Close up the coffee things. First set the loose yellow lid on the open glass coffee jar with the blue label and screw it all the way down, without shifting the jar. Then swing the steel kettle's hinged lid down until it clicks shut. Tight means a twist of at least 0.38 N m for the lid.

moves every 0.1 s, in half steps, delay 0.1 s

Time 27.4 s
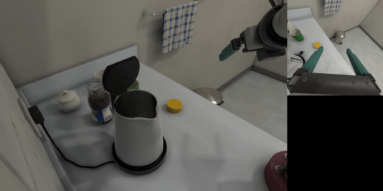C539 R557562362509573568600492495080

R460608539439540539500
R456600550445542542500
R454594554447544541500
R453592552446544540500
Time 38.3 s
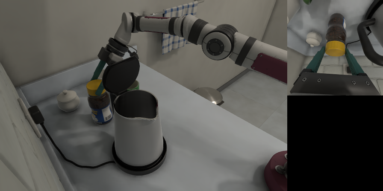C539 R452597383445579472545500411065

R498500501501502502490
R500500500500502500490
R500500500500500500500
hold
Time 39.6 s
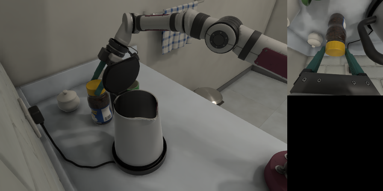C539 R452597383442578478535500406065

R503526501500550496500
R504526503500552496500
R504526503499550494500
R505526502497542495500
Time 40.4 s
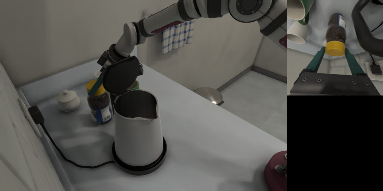C539 R452597384439578510483500401065

hold
hold
R502500499499496498500
R501500497500478500500
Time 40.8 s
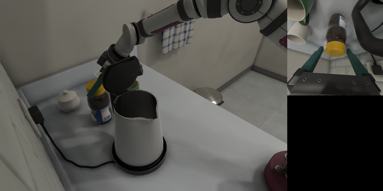C539 R452597384439579511482500402080

R501500497500456500500
R498500496500436500500
R498498496500426500500
R500498496499434503500
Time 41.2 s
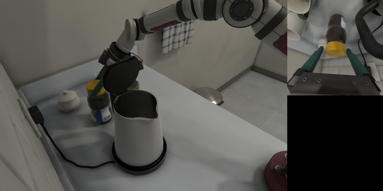C539 R452597384440579490516500401080

R503500496499450503460
R501502497498472501460
R502502499500490500460
R500500500500500500460
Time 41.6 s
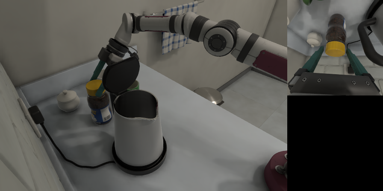C539 R452597383445579472545500411064

R500500500500500500490
R500500500500500500490
R500500500500500500490
hold
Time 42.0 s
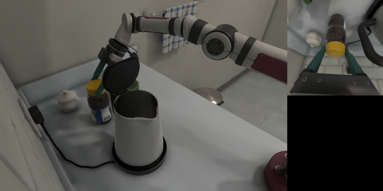C539 R452597383445579472545500411064

hold
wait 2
R499508498
R500518496499502498500
R500522496499504498500
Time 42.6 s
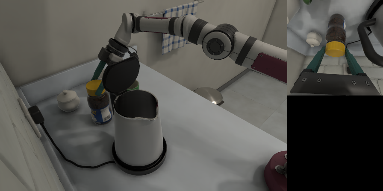C539 R452597383445579472545500411064

R500524496498510496500
R499524498498522496500
R499524498498536496500
R501526497500548496500
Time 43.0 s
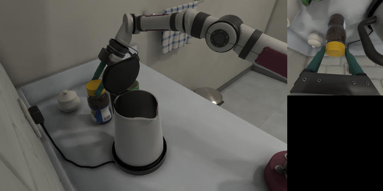C539 R452597383443579477538500407064

R502526499500554496500
R503526501500556496500
R503528501499554494500
R503526501498546496500
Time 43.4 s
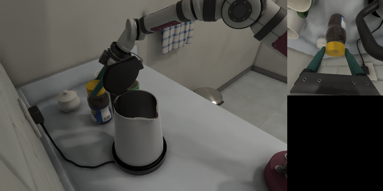C539 R452597384438579499502500400064

R503524501498534496500
R503514501498518496500
R501504502499506498516
R501502502
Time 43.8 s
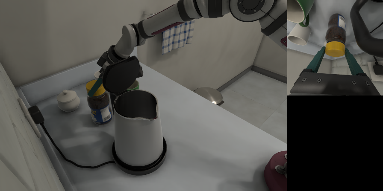C539 R452597384440578514478500403064

hold
R500500500
R499498498500498500500
R498498496500478500500
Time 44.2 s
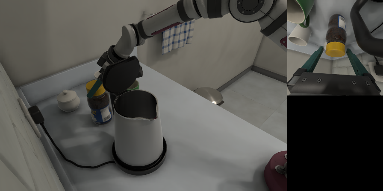C539 R452597384440579514478500403080

R496498497500454500500
R496498497500434500500
R497498495501424502500
R500500496501432502500
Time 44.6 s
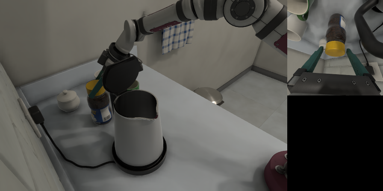C539 R451597384439579497505500400080

R501500497498448501460
R502500499498472501460
R501500497500490500460
hold
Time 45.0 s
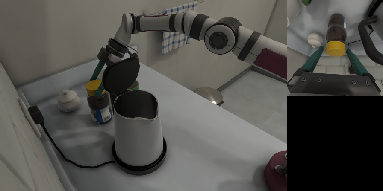C539 R452597383444579474542500409073

R500500500500500500460
R500500500500500500490
R500500500500500500490
R500500500500500500490
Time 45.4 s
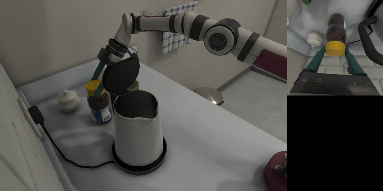C539 R452597383444579474542500409065

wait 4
R499510498
R499518498499502498500
R498522496498506496500
R498524496498512496500
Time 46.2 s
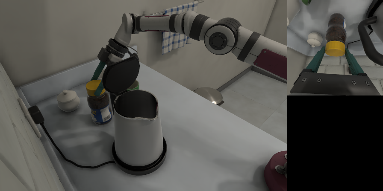C539 R452597383444579475540500409065

R501524497499524498500
R501526497499534498500
R502526499500544496500
R503526501499548494500
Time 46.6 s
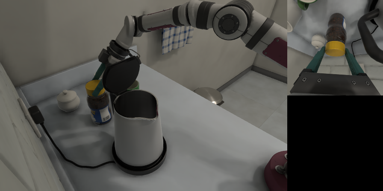C539 R451597383439578488519500402065

R503526501497548495500
R504526503498546496500
R505526502500538496500
R504524503498530496500
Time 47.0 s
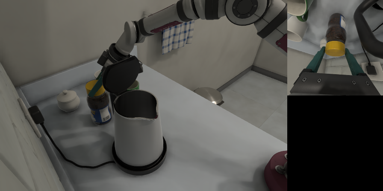C539 R451597384438578506490500400065

R503514501498518496500
R501504502499508498516
R501502502
hold
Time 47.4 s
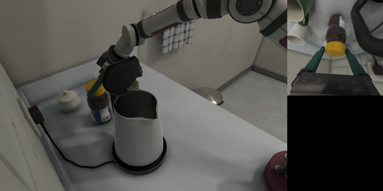C539 R451597384439578512480500402080

hold
R500500500500496500500
R499500498500478500500
R500498496500456500500
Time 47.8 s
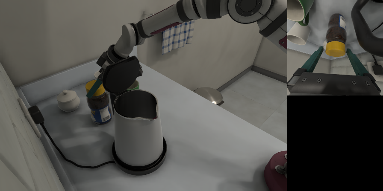C539 R451597384439579511482500402080

R500498496500436500500
R500498496500428500500
R500500496501436502500
R501500497499452503460
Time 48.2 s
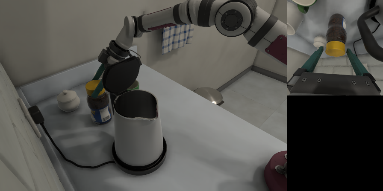C539 R451597383441579482530500405080

R501500497498472501460
R499500498500490500460
R500500500500498500460
R500500500500500500460
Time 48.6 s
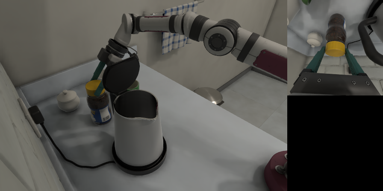C539 R452597383444579474542500409064

R500500500500500500490
R500500500500502500490
R500500500500502500490
R500500500500500500500
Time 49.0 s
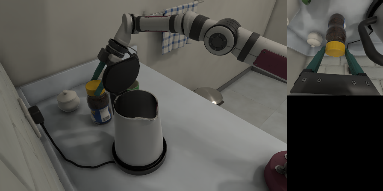C539 R452597383444579474541500409064

hold
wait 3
R499510498
R498518496499502498500
R498522496499506498500
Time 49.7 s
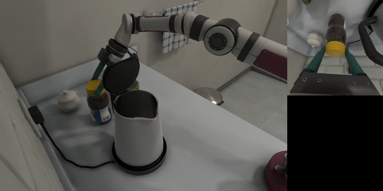C539 R452597383444579474542500409064

R498524496498512496500
R498524496498524496500
R499526498499534498500
R502526499499542498500
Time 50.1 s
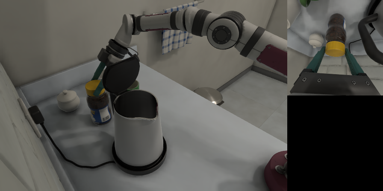C539 R451597383442579479534500406064

R503526501498548496500
R503526501499550494500
R503526501499548494500
R503526501498538496500
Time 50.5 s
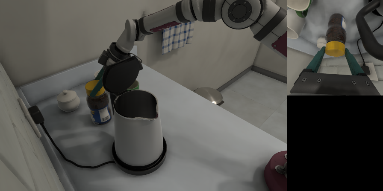C539 R451597383438578502498500400064

R504524503498528496500
R502514504498516496500
R502504504499508498516
R501502502
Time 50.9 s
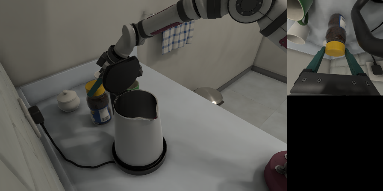C539 R451597384439578511481500402064

hold
R500500500
R500500500500496500500
R499498498500478500500
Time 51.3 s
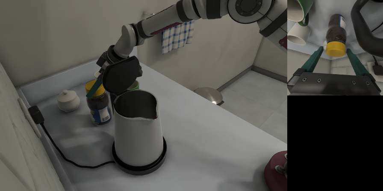C539 R451597384439579512480500402080

R498498496500456500500
R498498496500436500500
R500498496500428500500
R500498496501436502500
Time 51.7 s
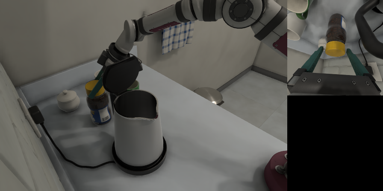C539 R451597383439579495507500400080

R501500497501452502460
R501502497498474501460
R501500497498490501460
R500500500500498500460
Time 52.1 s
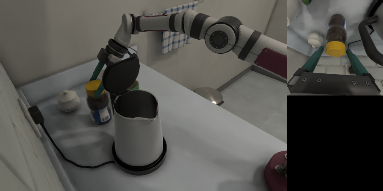C539 R451597383444579475541500409072

R498498501500500500490
R498498501500500500490
R500498500500500500490
hold
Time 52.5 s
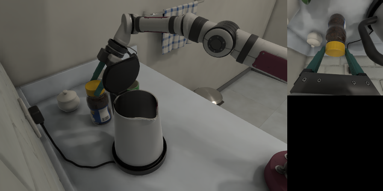C539 R451597383444579474542500409064

hold
hold
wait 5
R499506498
R501514497499502498500
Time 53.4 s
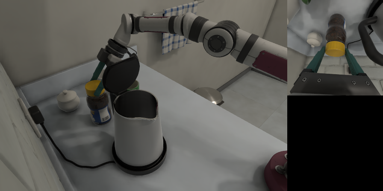C539 R451597383444579474542500409064

R500518496499506498500
R500520496498510496500
R499522498498522496500
R499522498498534496500
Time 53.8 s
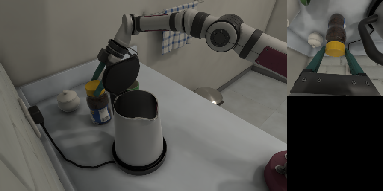C539 R451597383443579477537500407064

R502522499498542496500
R503524501500546496500
R504524503500550496500
R505524502498548496500
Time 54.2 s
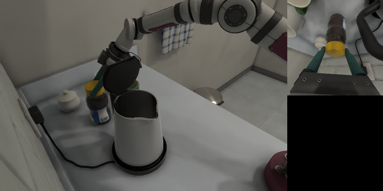C539 R451597383438579498503500400064

R505524502498540496500
R505522502500530496500
R503512501500516496500
R502502504499506498516
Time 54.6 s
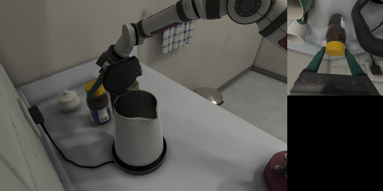C539 R451597383439578511483500401064

R501498502
hold
hold
R503500501502496499500
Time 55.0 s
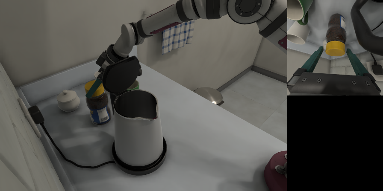C539 R451597384439579511482500402080

R500500500502480499500
R498500496500458500500
R497500495500438500500
R500500496500428500500
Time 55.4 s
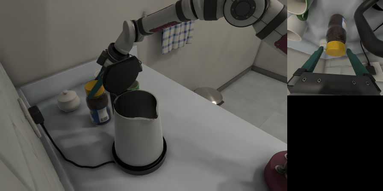C539 R451597383439579495508500400080

R501500497498436501500
R501500497498452501460
R501500497499474503460
R501500497501490502460
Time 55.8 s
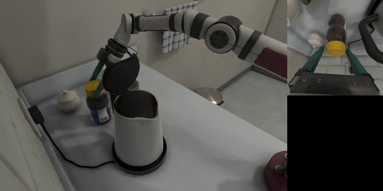C539 R451597383444579474542500409065

R500498500500500500460
R498498501500500500490
R498498501500500500490
R500498500500500500490
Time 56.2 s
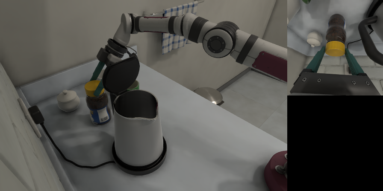C539 R451597383444579474542500409065

hold
hold
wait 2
R499508498
R500516496499502498500
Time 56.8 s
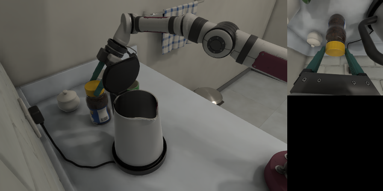C539 R451597383444579474542500409065

R500520496499506498500
R500522496498512496500
R498522496498526496500
R499524498498540496500
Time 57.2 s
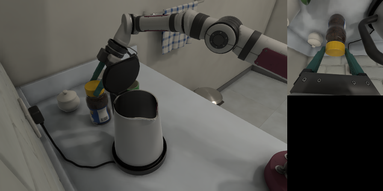C539 R451597383443579477536500407065

R502524499499550498500
R502524499499554498500
R504524500500548496500
R504522500498534496500
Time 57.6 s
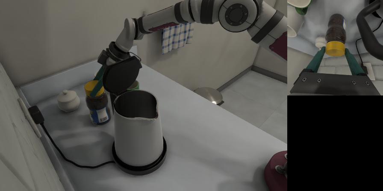C539 R451597383438578499502500400065

R503512501498518496500
R501502502499508498515
R500500500
hold
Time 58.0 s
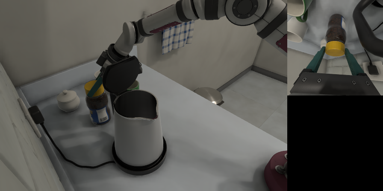C539 R451597383438578506490500400065

hold
R500500500502496499500
R499500498500482500500
R498500496500464500500
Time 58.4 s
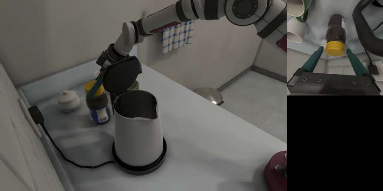C539 R451597383439579505492500400080

R498500496500446500500
R499500498500438500500
R499500498498446501500
R501500497499460503460
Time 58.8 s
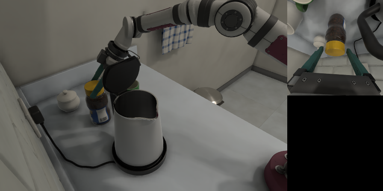C539 R450597383441579482529500404080

R502500499501478502460
R502500499500492500460
R499500498
R499502498498500501460
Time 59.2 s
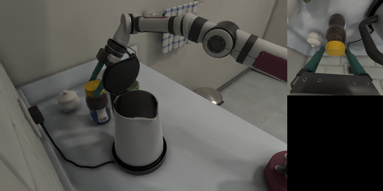C539 R451597383444579474542500409065

R499500498500500500490
R499500498500500500490
R500502500498500501490
hold
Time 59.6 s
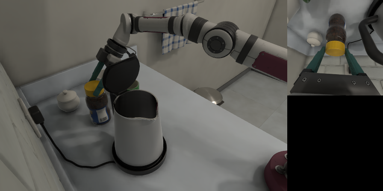C539 R451597382444579474542501409064

hold
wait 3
R499510498499500498500
R500516496
R500520496499504498500
